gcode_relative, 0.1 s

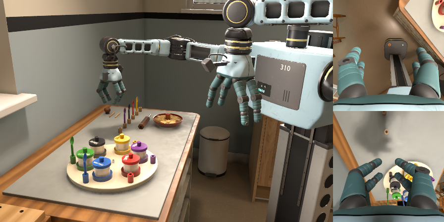R 510 -494 195, 0 0 -100, -68 74 0, 26, tips 19 -21 131, 19 21 131, -19 22 131, -19 -21 131. L 411 139 335, 0 0 -100, 0 -100 0, 112, tips 19 66 131, 19 -66 131, -19 -66 131, -19 66 131. Base. Camera 864 659 561, -44 -83 -33, -89 46 2

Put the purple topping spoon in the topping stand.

T1 G91 G1 X-14.9 Y-16.1 Z-4.2 A-0.1 B0.1 C1.4 S26.2
